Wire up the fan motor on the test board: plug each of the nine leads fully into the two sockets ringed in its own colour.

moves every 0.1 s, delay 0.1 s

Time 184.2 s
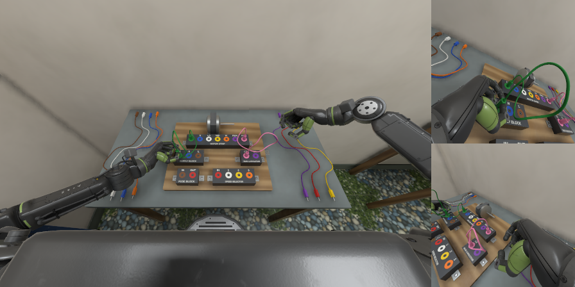C556 R561606337446581475458499591012t517528607i517566608m507543574r490540566l479539559e625570257 L460628326589541518524489404000t516465606i520445607m507455563r489456556l477458551e371582245 E500556

Lt503489494i501512493m500499499r500500499
L500501500t503490495i501511494
L500503500i501511493
L501505499
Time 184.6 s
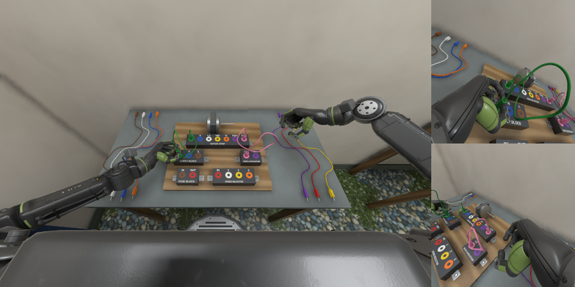C556 R561606337446581475458499591012t517528607i517566608m507543574r490540566l479539559e625570257 L459628326589541518524489404001t517466606i521445608m507454562r489457555l477458551e371582245 E500556

L501506499t502487492i501514491m500501501
L500506499t502484491i503516490
Lt503482489i504518488
Lt503479487i504520486
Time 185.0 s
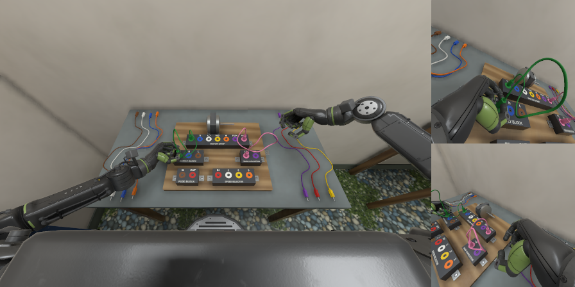C556 R561606337446581475458499591012t517528607i517566608m507543574r490540566l479539559e625570257 L460630327589541518524489404000t517465605i519444607m507455563r490457555l477458551e371584245 E500556

Lt504477485i505521484
Lt504477485i505522483
hold
hold
L499500501
